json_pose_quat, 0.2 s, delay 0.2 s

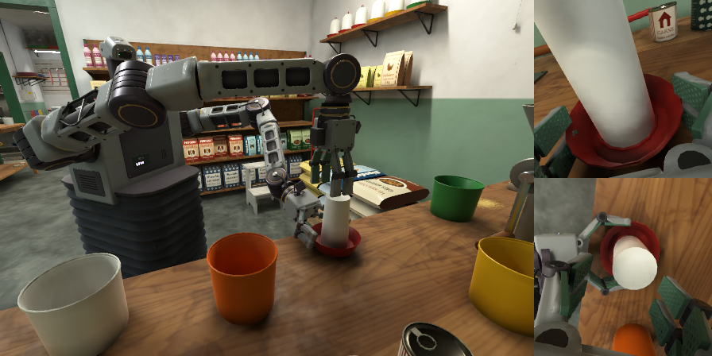R 749 -75 173, 1 0 -100, 64 -77 1, 78. L 759 -69 37, 79 -53 -31, -56 -83 0, 109. Camera 814 -614 369, -36 87 -33, 93 38 -2
{"right": {"position": [0.749, -0.075, 0.173], "rotation": [0.002, 0.939, 0.343, 0.004], "gripper": 0.078}, "left": {"position": [0.759, -0.069, 0.037], "rotation": [0.169, 0.773, -0.236, 0.564], "gripper": 0.109}}

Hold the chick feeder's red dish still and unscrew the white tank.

{"left": {"position": [0.744, -0.073, 0.024], "rotation": [0.170, 0.773, -0.237, 0.563], "gripper": 0.105}}
